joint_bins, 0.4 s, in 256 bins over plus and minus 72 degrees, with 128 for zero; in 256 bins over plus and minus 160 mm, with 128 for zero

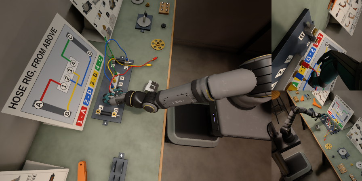R joints -28 47 -18 94 -134 30 88, 669 45 904, 55 -71 -43, 79 61 0, 16, tips 14 19 91, 14 60 91, 5 36 62. Torso joints 532. Base. Camera 538 267 1476, 2 -38 -92, -100 -9 1

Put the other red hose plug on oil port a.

112 104 125 145 176 136 98 52 128 128 128 128 128 128 128 128 128 128 128 128 128
